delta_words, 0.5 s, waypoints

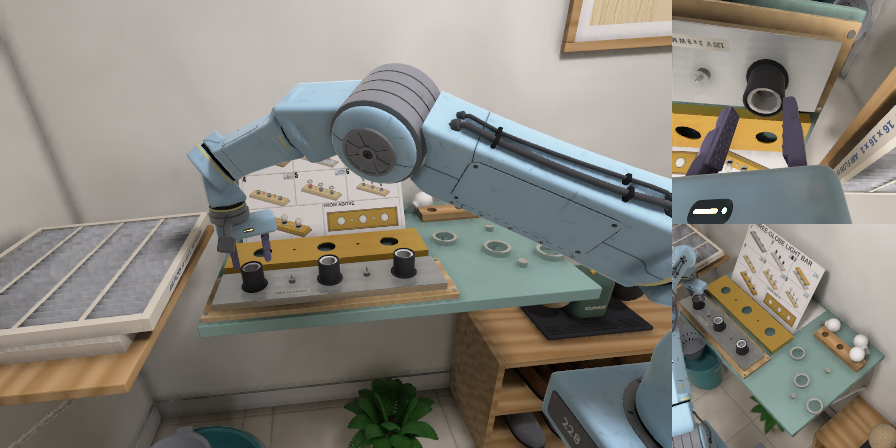R -205 342 570, 0 100 0, -92 0 -40, 48. Camera 432, -3 43 90, 100 6 0

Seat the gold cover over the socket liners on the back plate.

R right 96 up 9 away 43 ccw 39 close 1
